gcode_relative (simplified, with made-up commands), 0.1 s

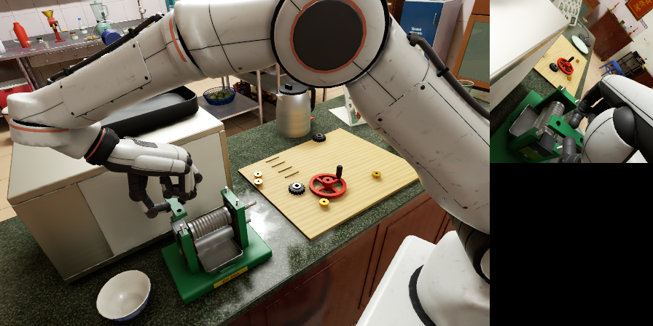R 564 183 209, -16 -1 -99, -31 -95 5, 7, tips 24 45 155, 26 82 156, 9 63 90, -15 60 80, -31 59 72. Base. Camera 124 412 626, 58 -59 -56, -75 -66 -9

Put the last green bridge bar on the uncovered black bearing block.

G91 G1 X0.4 Y-0.4 Z-5.1 A0.0 B0.0 C0.0 S0.0
